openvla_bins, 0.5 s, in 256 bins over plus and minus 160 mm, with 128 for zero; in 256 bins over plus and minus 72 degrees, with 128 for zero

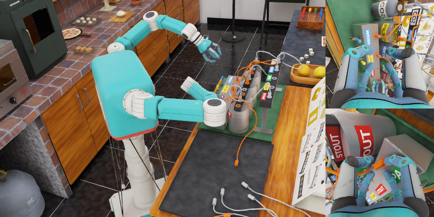R 296 -2 1673, 77 51 38, -46 4 89, 32, tips 0 -25 123, 21 0 122, 0 20 122, -25 0 123. L 306 -290 1855, 75 64 16, 66 -76 -3, 36, tips 0 25 123, 25 0 123, 0 -25 123, -25 0 123. Base. Camera 1138, -11 -80 -59

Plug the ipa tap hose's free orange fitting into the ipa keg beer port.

118 114 121 128 128 128 83 128 128 128 129 128 129 128 129 129 128 128 128 128 128 128 128 128 128 73 128 128 128 128 128 128 128 128 128 128 128 128 128 128 128
